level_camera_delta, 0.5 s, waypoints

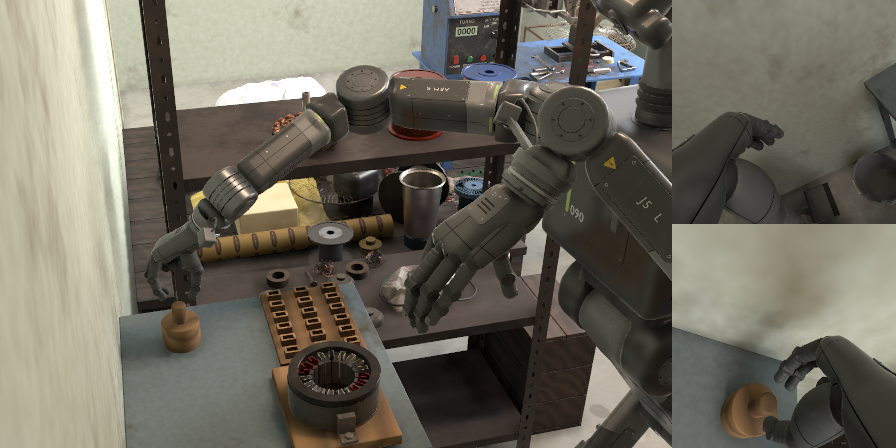R -283 859 1239, 0 100 0, -100 0 10, 36, tips 15 21 124, 24 72 125, 6 72 125, -10 40 66, -21 39 59. L 135 532 753, 0 100 0, 94 0 34, 96, tips 15 12 123, 21 -106 124, 4 -106 125, -13 -107 122, -28 -104 102. Camera 964, 0 50 86, 100 0 0

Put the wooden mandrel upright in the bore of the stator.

R498524500500500500499t500500500i500500500m500500500r500500500l501501500 L500500500
